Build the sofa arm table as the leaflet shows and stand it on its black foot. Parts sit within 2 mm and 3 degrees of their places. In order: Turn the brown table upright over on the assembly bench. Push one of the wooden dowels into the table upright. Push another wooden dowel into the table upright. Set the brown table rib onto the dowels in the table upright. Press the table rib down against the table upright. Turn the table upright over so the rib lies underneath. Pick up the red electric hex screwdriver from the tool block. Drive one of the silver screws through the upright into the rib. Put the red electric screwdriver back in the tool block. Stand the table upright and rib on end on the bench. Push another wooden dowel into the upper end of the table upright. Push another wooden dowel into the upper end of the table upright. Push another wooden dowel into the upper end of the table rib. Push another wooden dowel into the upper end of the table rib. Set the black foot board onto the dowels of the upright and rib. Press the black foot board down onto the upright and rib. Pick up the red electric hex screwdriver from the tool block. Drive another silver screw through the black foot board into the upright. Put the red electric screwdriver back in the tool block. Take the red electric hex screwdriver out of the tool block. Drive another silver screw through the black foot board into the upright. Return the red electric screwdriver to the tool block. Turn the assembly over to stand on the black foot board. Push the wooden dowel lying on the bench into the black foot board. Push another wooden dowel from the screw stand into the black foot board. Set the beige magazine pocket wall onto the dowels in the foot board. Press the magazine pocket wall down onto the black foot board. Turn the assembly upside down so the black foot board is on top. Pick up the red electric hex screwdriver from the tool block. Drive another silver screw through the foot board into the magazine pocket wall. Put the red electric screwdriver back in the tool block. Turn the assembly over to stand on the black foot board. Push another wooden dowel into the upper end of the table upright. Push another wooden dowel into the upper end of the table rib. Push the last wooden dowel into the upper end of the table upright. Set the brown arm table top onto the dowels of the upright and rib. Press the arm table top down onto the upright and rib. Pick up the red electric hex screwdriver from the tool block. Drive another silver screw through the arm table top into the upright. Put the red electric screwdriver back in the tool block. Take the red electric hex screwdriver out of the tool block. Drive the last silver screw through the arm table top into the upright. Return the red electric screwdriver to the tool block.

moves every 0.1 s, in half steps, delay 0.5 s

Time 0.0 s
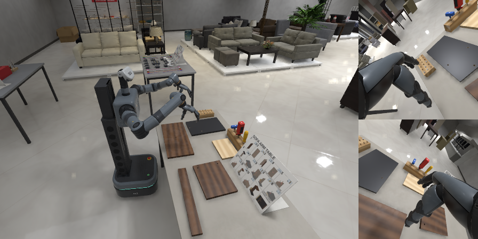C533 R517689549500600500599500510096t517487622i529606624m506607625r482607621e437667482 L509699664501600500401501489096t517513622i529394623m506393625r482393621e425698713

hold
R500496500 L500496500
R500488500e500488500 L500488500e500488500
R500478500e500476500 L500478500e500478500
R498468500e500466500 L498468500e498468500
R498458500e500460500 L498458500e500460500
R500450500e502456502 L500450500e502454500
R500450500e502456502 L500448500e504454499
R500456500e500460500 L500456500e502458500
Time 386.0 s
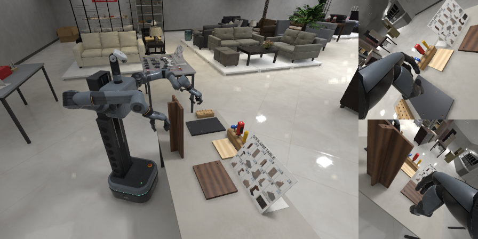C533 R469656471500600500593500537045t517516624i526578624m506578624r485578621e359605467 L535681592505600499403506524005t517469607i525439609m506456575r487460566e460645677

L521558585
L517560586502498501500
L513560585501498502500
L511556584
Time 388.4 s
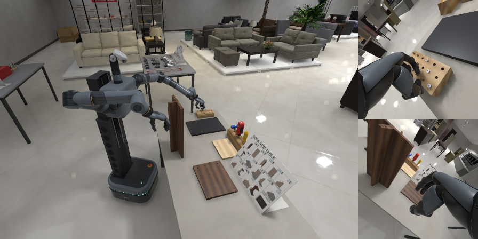C533 R469656471500600500593500537045t517516624i526578624m506578624r485578621e359605467 L552746680500600500401500517005t517469607i525439609m506456575r487460566e448659687

L500508500
L500508500
hold
Li500499501
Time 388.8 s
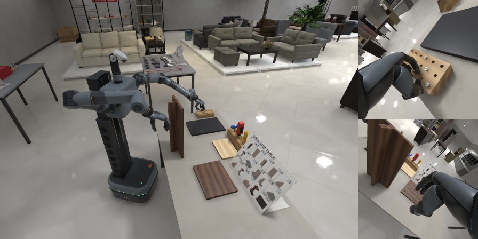C533 R469656471500600500593500537045t517516624i526578624m506578624r485578621e359605467 L552750681500600500401500517005t517469607i525439609m506456575r487460566e449661686

Lt500500501
hold
Lt500498501i500502501
L499502502t500496500i499505500
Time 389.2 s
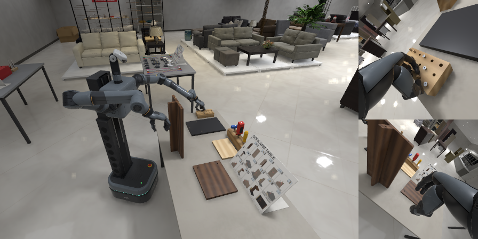C533 R469656471500600500593500537045t517516624i526578624m506578624r485578621e359605467 L552752681500600500401500517005t517469607i525439608m506456575r487460566e449663685

L499500502t500496500
Lt500496500i499505500
L500500500t500497500i499505500
Lt500501500i500502500
Lt501500499i500501499
Lt501498498i500502498m500500497r500500497
hold
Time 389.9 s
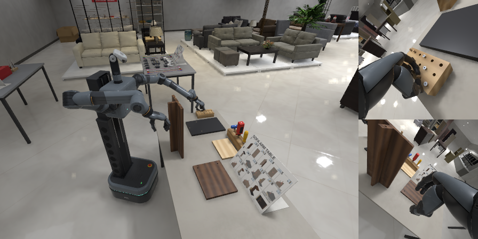C533 R469656471500600500593500537045t517516624i526578624m506578624r485578621e359605467 L552751681500600500401500517000t517465607i525443609m506456575r487460566e449663685

Lt501496499i500504499m500500497r500500497
Lt500498499i500502499m500500497r500500497
Lt500498500m500500497
Lm500500497r500499498
